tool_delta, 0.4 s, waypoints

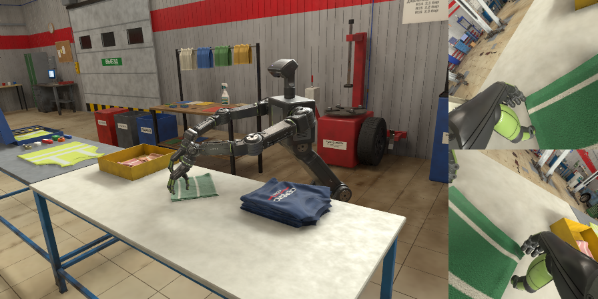R -305 669 1829, 7 100 2, -96 7 -28, 55, tips 15 12 124, 21 82 125, 4 82 125, -13 82 122, -28 84 110. L -269 672 1567, 8 100 1, 97 -8 22, 55, tips 15 -12 125, 21 -82 126, 4 -82 126, -13 -82 122, -28 -85 109. Base. Camera 729, -2 29 96, 100 6 0

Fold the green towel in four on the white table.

R500483470491500500499t500500500i500500500m500500500r500500500l500500500 L501518471509500501499t500500500i500500500m500500500r500500500l501500501 B500500500
